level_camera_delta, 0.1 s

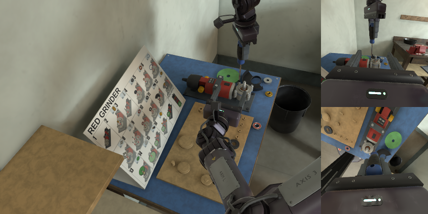R 221 676 818, 6 100 1, -14 0 99, 33. L 154 706 658, 43 -1 90, 90 0 -43, 75. Base. Camera 898, -9 75 66, 99 12 0

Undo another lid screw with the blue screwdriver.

R500504500499441500468 L500500500
